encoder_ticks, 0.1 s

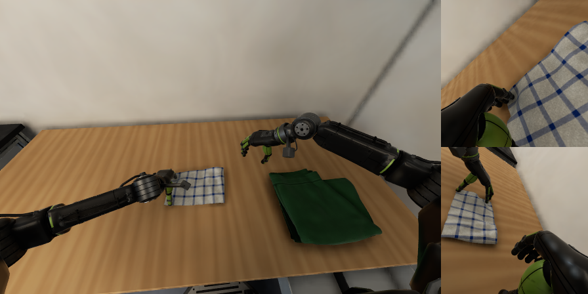R joints 63 55 -69 100 88 -50 -20, 503 -177 935, 5 7 -100, 54 84 9, 60, tips 15 9 125, 21 84 125, 4 84 125, -13 85 122, -28 86 110. L joints 50 45 -80 111 20 -69 73, 469 153 814, 2 1 -100, -100 3 -2, 96, tips 15 12 123, 22 -105 124, 4 -107 125, -12 -106 122, -28 -101 104. Torso joints 449. Base. Head -6 46. Camera 103 -9 1419, 69 -7 -72, -10 -100 0
2762,2676,1259,3190,3044,1480,1822,60,15,9,125,21,84,125,4,84,125,-13,85,122,-28,86,110,2617,2555,1139,3310,2281,1266,2881,96,15,12,123,22,-105,124,4,-107,125,-12,-106,122,-28,-101,104,449,0,0,2048,1983,2570

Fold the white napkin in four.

2763,2676,1260,3190,3045,1479,1823,60,15,10,124,21,84,125,4,84,125,-13,84,122,-28,86,110,2618,2588,1138,3309,2299,1294,2869,96,15,12,123,22,-106,124,3,-104,126,-12,-105,121,-28,-103,103,448,0,0,2048,1985,2570
